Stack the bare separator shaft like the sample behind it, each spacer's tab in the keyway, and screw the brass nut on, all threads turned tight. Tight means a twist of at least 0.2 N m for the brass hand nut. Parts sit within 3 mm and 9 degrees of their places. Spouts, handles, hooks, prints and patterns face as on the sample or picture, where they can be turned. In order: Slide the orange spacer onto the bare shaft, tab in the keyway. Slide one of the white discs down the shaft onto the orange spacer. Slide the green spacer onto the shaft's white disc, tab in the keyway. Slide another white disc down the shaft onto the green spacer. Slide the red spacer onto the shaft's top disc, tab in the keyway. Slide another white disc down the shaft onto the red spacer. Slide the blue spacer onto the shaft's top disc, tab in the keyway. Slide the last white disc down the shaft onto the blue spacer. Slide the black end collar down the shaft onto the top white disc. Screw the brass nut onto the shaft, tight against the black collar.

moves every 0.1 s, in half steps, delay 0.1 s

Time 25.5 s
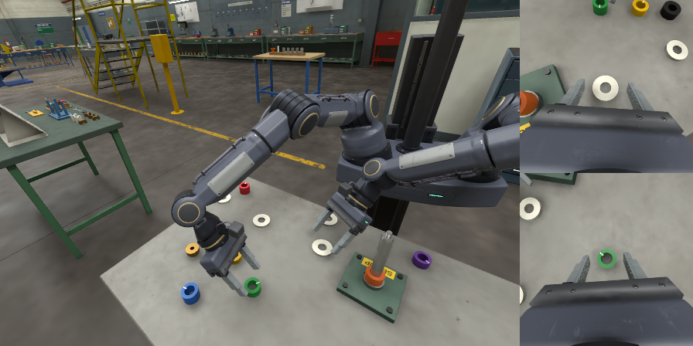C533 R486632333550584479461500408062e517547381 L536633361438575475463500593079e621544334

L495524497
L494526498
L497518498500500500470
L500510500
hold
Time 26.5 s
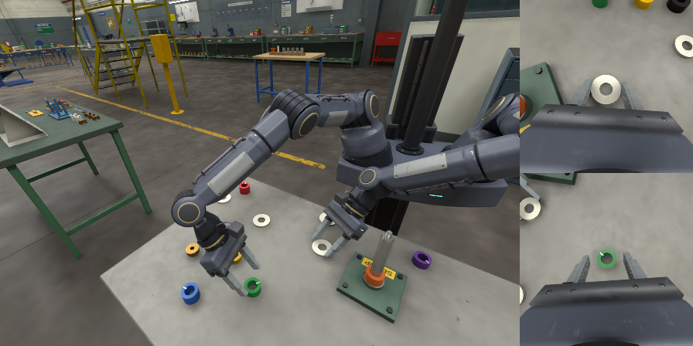C533 R486632333550584479461500408062e517547381 L534639360438575475463500593055e619549334

hold
L503486500499500502490
L503470500
L508444496
L511422491500498500500
L520402480500496500500
L528392471501496498500
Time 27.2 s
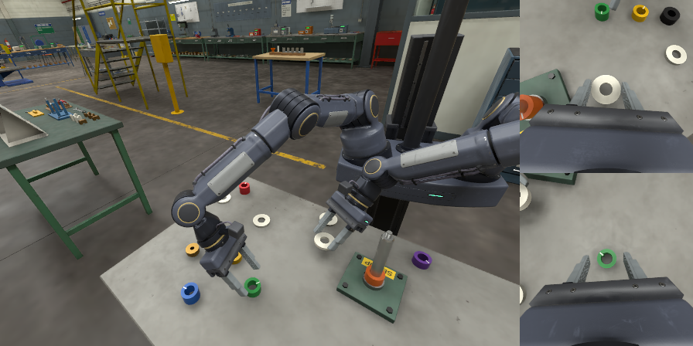C533 R486632333550584479461500408062e517547381 L535628359438574474462500592055e622540334

L535388461500496500500
L543390454500494500500
L547394448500494500500
L549402444500494500500
L551416443500494500500e587456508
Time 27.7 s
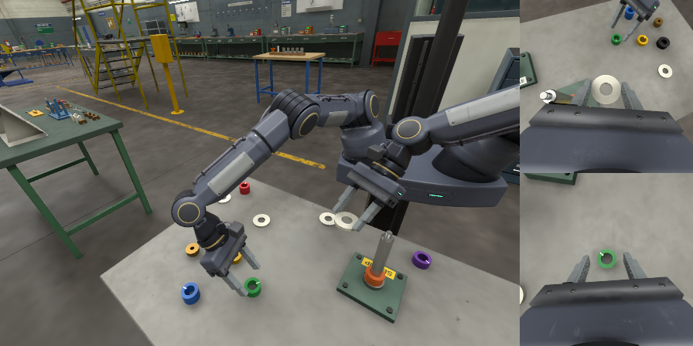C533 R486632333550584479461500408062e517547381 L544600348439574472458500591055e642518336

L551438443
L547470448500498500500
L537498458500498500500
L524514473
L515516486
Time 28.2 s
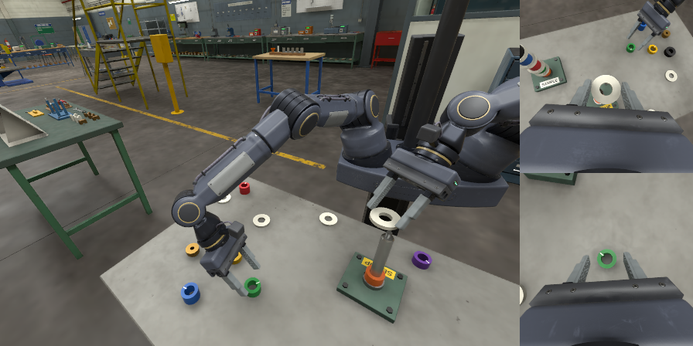C533 R486632333550584479461500408062e517547381 L556587334440575470455500589055e661510338

L508512496
hold
hold
L502498501
R502500501 L502500501
R504512501 L502510501
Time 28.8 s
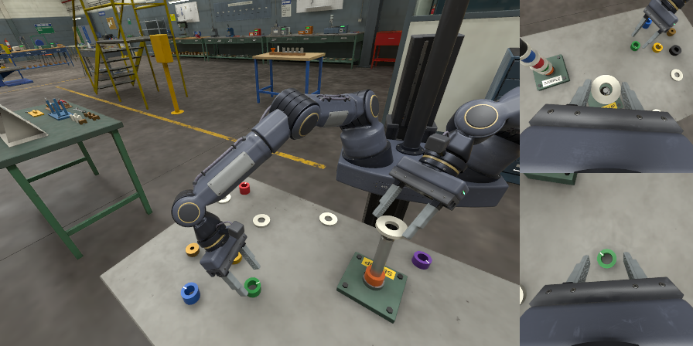C533 R486632333550584479461500408062e517547381 L558590332441575470455500589055e662511337

R508526499 L502522501
R508530499 L502528501
R507526500500500500471 L502526501
R504516501 L503524502
R503506500 L503526502
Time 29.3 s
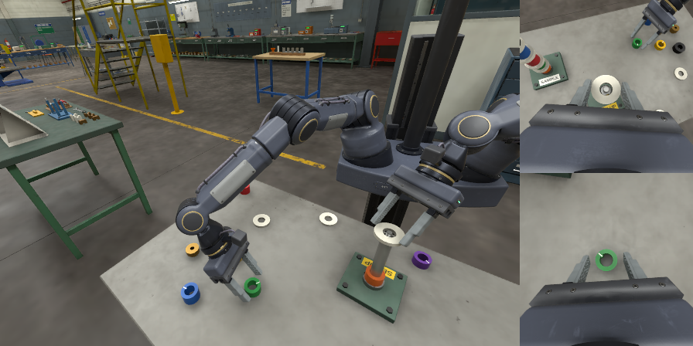C533 R487638333550584479461500408062e517550381 L557595332441575470455500589055e660514335

R502500501 L503542500
L503562500
L502578501
L502590501e476576458
L502584501e479580460
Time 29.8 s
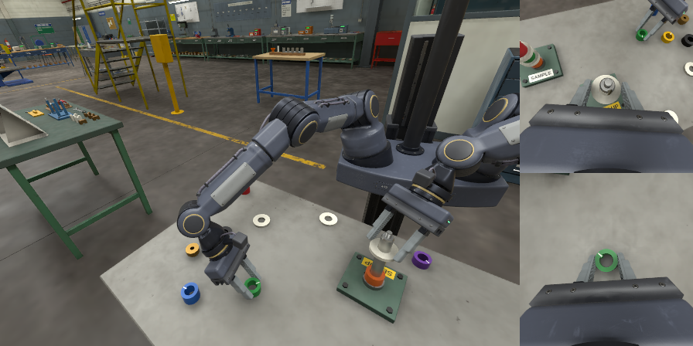C533 R487639333550584479461500408039e517551381 L558609332441575470455500589055e655522330

R503498502500500500492 L503570500
L504546501
R502498501 L504528501500500500520
L502512501
L502504501
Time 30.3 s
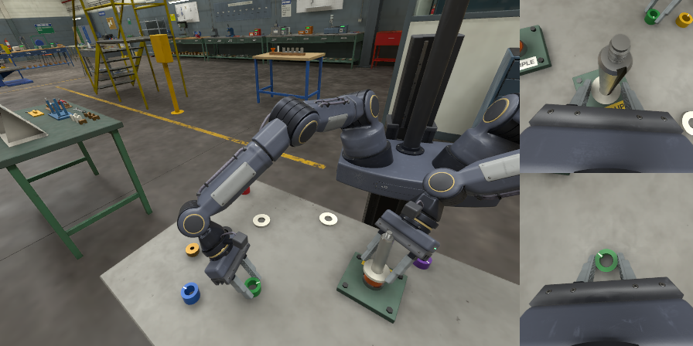C533 R487639333550584479461500408039e517551381 L558625332440575470455500589055e652537323

L502500501
hold
hold
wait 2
R504484501 L513492509
R509466501e513480492 L523486519
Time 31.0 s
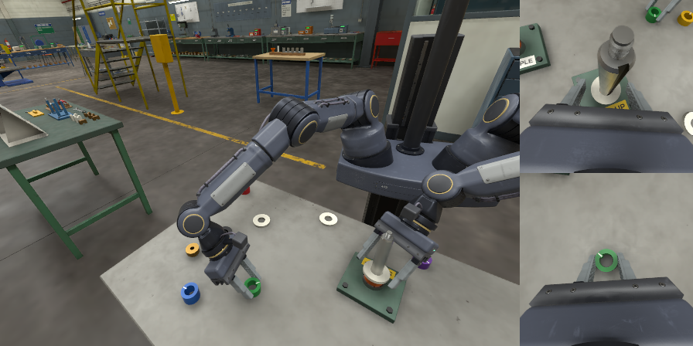C533 R487639333550584479461500408039e517551381 L558626332441575470455500589075e651538322

R522438501500498500500e525452493 L531480546500502500500
R539420501500494500500 L528480574500506500500
R560404501500486500500 L509486605501522496500
R582402502502478501500 L488492624503538490500
R599406502500474500500 L469502630504548488500
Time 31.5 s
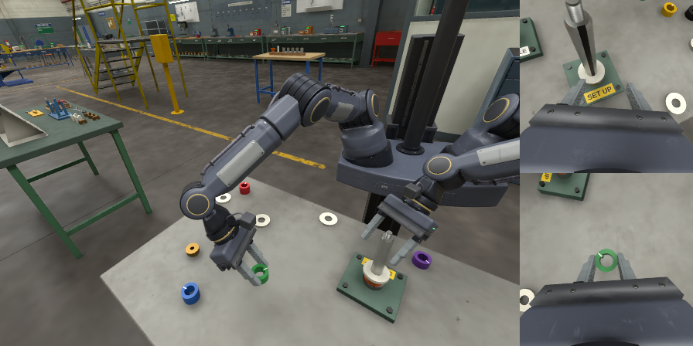C533 R495623333551584481465500406039e524536380 L563622347439575474461500592075e651534324

R603416504501474498500 L460510621504548488504
R608422503501472498500 L455516618502550487500
R611426503500472500500 L454520610501546488500
R616432502500472500500e571442514 L458528593501534491500
R618438503500472500500e568452514 L466532569501520496500
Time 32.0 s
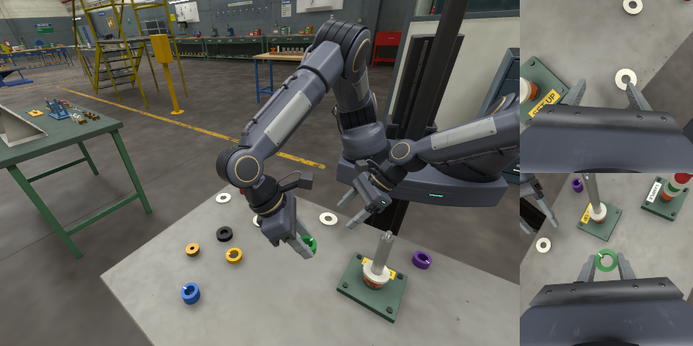C533 R522601333554584494489500401039e542514383 L552626379444583502504500600075e630530334

R619446502500474500500 L479530539500510497500
R618454503500476500500 L489524519500504500500
R604472503501484498500 L497512508
R586488500501492498500
R556500501500496500500
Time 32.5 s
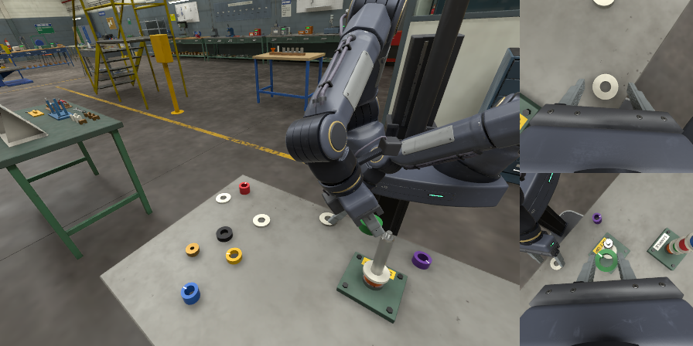C533 R552588333554584506511500401039e558502388 L547633389446584508514500599079e619536339

R534506500
R516506502
hold
R502498501
hold
